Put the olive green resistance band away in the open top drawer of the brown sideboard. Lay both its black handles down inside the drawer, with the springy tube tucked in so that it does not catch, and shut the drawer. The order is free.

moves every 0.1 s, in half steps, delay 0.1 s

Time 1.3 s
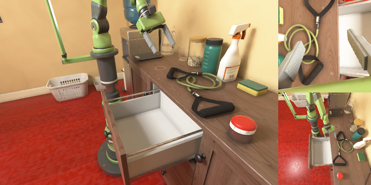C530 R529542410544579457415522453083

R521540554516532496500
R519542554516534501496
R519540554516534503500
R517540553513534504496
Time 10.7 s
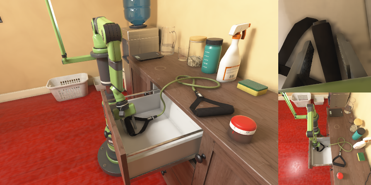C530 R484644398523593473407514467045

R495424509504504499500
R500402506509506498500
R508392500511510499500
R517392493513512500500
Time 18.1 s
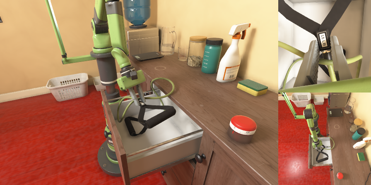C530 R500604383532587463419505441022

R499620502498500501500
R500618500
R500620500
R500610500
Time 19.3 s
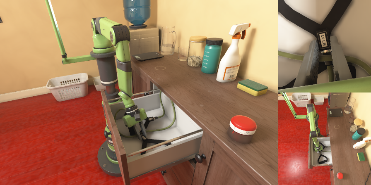C530 R501645383532587462419504441022

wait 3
R496504505500500500516
hold
hold
R500502500
hold
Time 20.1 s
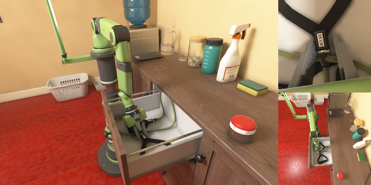C530 R500646384532587462419504442038

hold
R499490504
R493474508
R488452513
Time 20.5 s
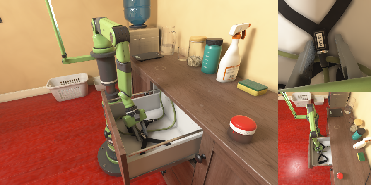C530 R500645384532587462419504441038

R480428519502498501500
R476408518501496496500
R475396513503494490500
R474392503502492486500
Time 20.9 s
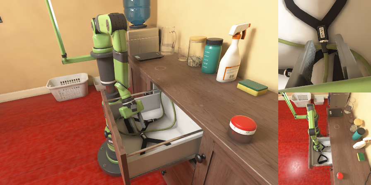C530 R496629387534587463420506440038

R475390494500488485500
R474390488498484485500
R475388486496482484500
R473390486494480486500
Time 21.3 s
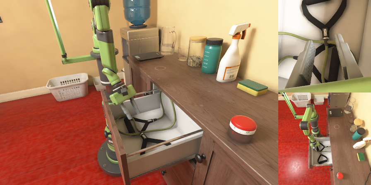C530 R491608386545583467427513433038

R475392486489480488500
R476408489488480492500
R484432491489484497500
R487456494492490498500
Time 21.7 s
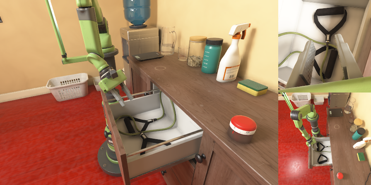C530 R486588384555577468437513423038

hold
R499494498
hold
hold
R513516506503490503500
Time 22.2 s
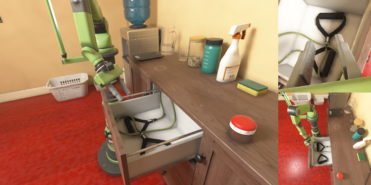C530 R485584383557576468439512421038

R528534512504478507500
R538550520505468512500
R543556523504464514500
R545558524504464514500
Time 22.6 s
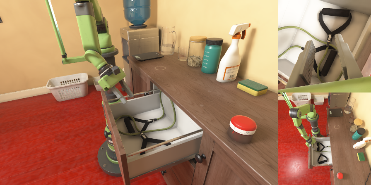C530 R491591386556580478452511413038

R546560522502462513500
R542560521500462515500
R541564523498462514500
R541566523497464516500
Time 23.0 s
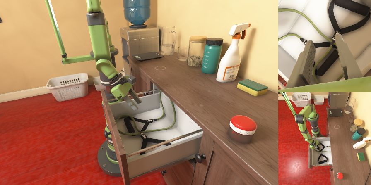C530 R500603391552585494475508404038

R542572521497464516500
R540576518495464515500
R540582518495462515500
R540586518494464513500
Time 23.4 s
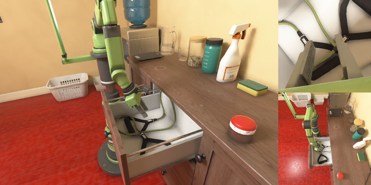C530 R508618395543590504499504400038

R539588516492466512500
R529576513493474510500
R521554506494482507500
R510528501
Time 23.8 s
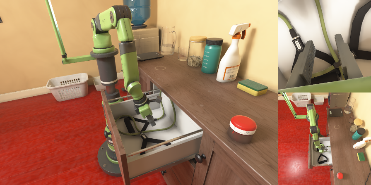C530 R515634398534594508520501402038

R504510501
R500500500500500500500
hold
hold
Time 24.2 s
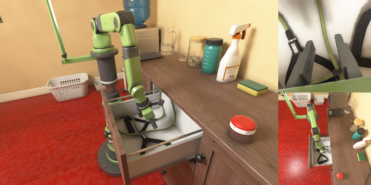C530 R516636398533594508522500403038

hold
R504516501500500500496
R510534503500500500490
R513548506
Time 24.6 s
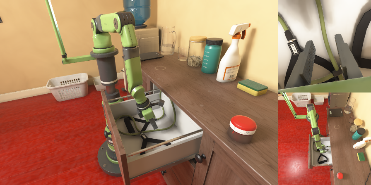C530 R516639398533594508523500403030

R513550504500500500492
R510542503
R508532500
R504518499
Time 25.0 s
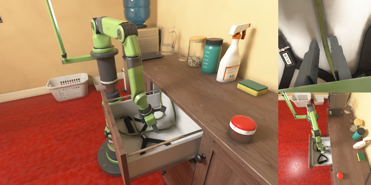C530 R518647399533594508523500403022

hold
hold
R500502500500500500479
hold
hold
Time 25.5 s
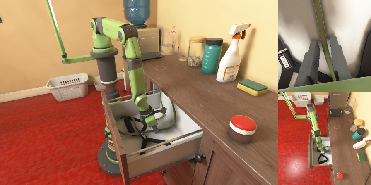C530 R519648399533594508523500403021

hold
hold
hold
R500498500
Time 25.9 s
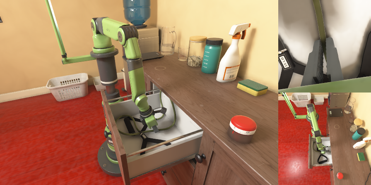C530 R519648399533594508523500403008

R496488493498502501500
R492474485497506503500
R484460476496508507500
R481452473495510509500
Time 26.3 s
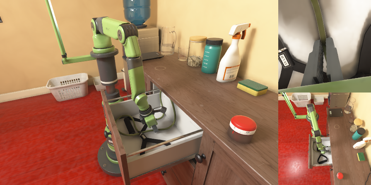C530 R518645397532594506520499402008

R482456476496508507500
R487466481496506505500
R492484491
R497494497499502502500
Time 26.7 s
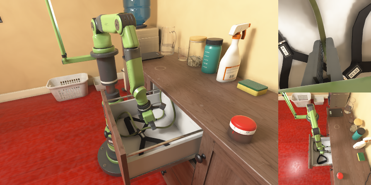C530 R515637393528596502515497401008

R500500500
hold
hold
hold
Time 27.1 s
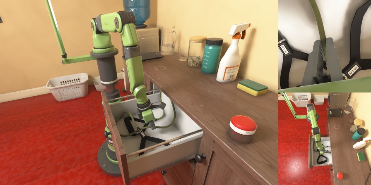C530 R514637392528596501515497401008

hold
hold
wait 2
R491494510501498502500
R480488517503496505500
